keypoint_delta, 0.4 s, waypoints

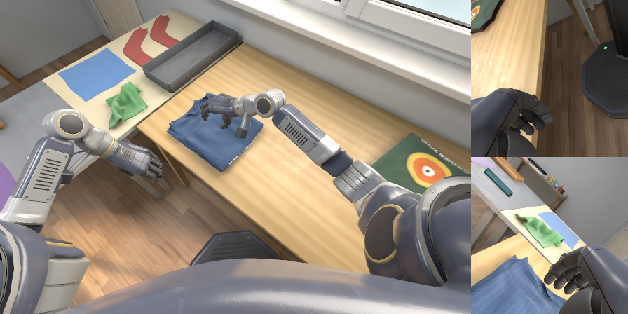R -73 547 430, -29 94 16, -87 -33 37, 51, tips 15 15 124, 21 79 125, 4 81 125, -12 81 122, -28 83 109. L -287 563 231, -14 99 3, -98 -14 17, 60, tips 15 -10 125, 21 -85 125, 4 -85 125, -13 -85 122, -28 -87 109. Base. Head -5 62. Camera 695, 0 88 47, 100 0 0

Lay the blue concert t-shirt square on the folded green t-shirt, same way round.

R607524509473495516494484526t500501500i500499500m500498500r500498500l500498500 L500500500t500500500r500500500l500500500 B500500500
